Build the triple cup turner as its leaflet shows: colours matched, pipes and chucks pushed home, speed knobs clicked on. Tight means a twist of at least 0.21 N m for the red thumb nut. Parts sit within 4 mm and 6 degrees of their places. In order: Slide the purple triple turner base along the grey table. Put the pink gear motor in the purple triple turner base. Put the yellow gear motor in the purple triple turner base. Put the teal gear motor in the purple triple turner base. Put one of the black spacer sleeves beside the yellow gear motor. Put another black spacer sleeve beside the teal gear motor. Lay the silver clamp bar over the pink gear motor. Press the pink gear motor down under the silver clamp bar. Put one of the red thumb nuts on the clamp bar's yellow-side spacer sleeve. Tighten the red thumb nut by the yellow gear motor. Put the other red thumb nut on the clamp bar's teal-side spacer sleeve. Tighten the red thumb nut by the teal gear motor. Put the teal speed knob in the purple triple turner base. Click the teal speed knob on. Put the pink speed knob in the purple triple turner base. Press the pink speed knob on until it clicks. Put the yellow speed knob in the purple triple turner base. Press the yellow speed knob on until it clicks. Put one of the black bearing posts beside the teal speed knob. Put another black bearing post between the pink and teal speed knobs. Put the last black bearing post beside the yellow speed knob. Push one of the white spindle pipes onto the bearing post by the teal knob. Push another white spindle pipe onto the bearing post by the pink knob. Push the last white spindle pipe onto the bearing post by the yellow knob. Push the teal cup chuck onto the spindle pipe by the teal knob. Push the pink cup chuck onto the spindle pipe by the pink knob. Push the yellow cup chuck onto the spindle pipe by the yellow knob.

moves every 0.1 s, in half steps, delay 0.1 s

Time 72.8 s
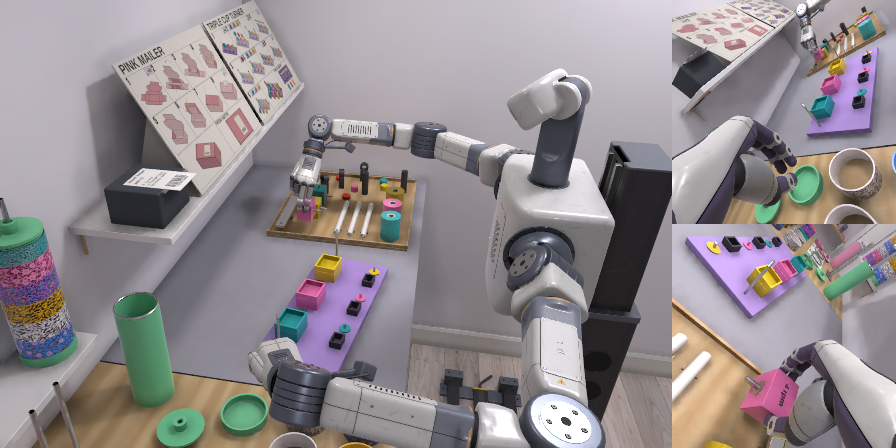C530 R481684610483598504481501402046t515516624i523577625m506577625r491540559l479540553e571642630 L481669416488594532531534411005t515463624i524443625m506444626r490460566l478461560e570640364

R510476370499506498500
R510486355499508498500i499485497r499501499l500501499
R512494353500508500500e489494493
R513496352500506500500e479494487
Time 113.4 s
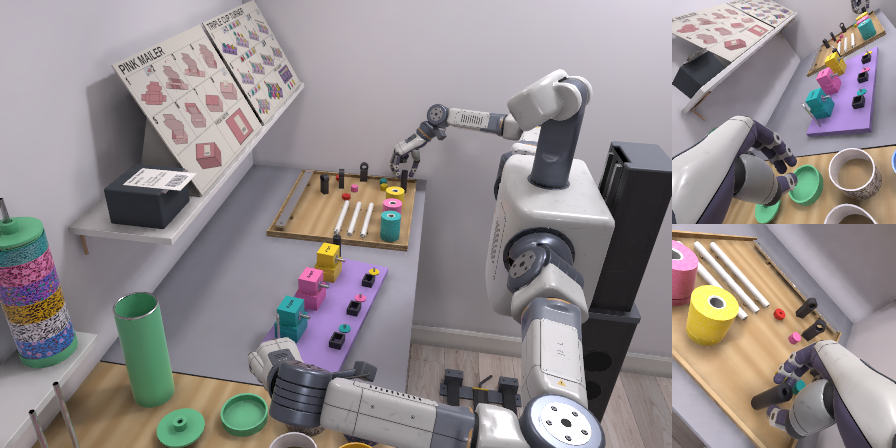C530 R561693676500600500400500492023t516527624i524565626m507566625r490540566l479539559e650639634 L481669416488594532531534411005t515463624i524443625m506444626r490460566l478461560e570641364

Rt499504500i499494500m500495500
Rt500504500i499493500m500495500
Rt500499500i499499500m500494500
Rt501504499i500497499m500498499
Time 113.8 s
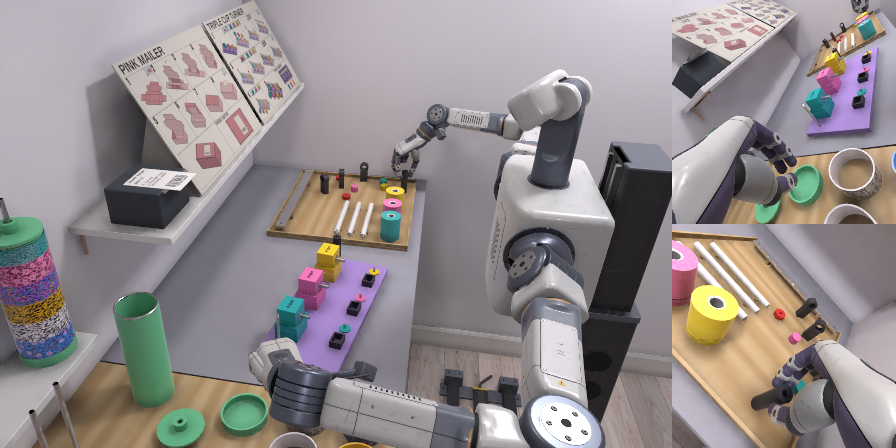C530 R561693676500600500400500492016t515529625i524560627m507560626r490540566l479539559e650639634 L481669416488594532531534411005t515463624i524443625m506444626r490460566l478461560e570641364

Rt501511497i499495498m499498498r500500498l500501499
Rt501516495i499493497m499497497r500500497l501500497
Rt501512497i499494498m500497498l501500497
R499490498r500500497l501501497
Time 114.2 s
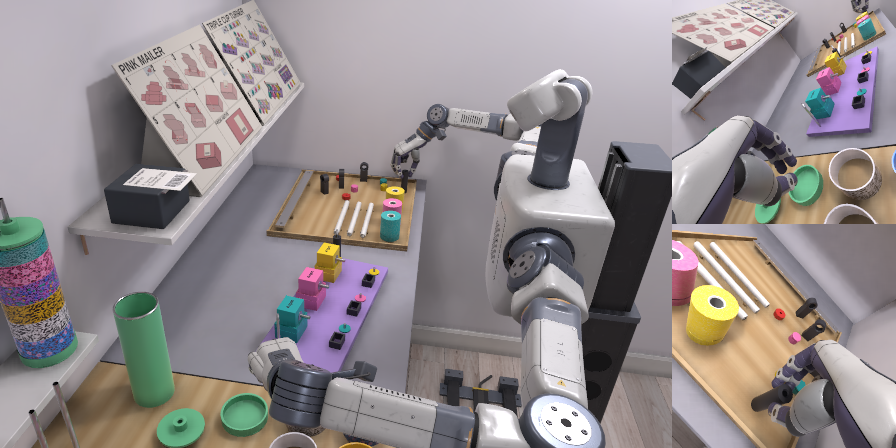C530 R561693676500600500400500492014t515531624i524560626m506560625r490540564l479539557e650639634 L481669416488594532531534411005t515463624i524443625m506444626r490460566l478461560e570641364

R499470498m500496499r500500497l501500497
R500442500r500500497l500500498
R500414500r500500497l500500498
R493402482
